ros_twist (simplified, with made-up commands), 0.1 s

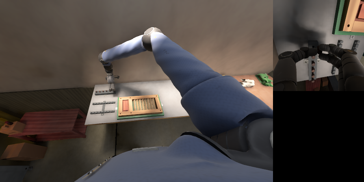R 822 54 78, -20 4 -98, -96 17 21, 2, tips 0 -14 158, 15 10 160, -15 11 159. Base. Head -15 50. Camera 134 -22 837, 61 -17 -78, -26 -97 0

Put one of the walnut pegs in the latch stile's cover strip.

twist: {linear: {x: -0.204, y: -0.092, z: 0.036}, angular: {x: 0.00, y: 0.00, z: 0.00}}
gripper: {position: 0.000}
thumb: {thumb_x: 0.000, thumb_y: 0.013, thumb_z: -0.002}
index: {index_x: 0.000, index_y: 0.000, index_z: 0.000}
middle: {middle_x: 0.000, middle_y: 0.000, middle_z: 0.000}
cmd_vel: {linear: {x: 0.000, y: 0.000}, angular: {z: 0.00}}
head: {pan: 0.00, tilt: 0.00}
